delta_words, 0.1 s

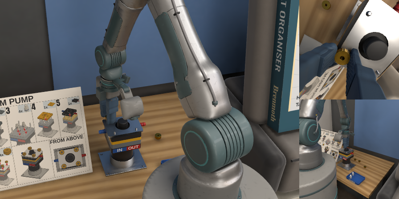R -89 903 1120, -1 100 -1, 55 0 -84, 22. Base. Camera 1086, 3 59 81, 100 -5 0

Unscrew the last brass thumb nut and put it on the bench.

R right 3 up 1 away 1 ccw 14 open 11 B500500500
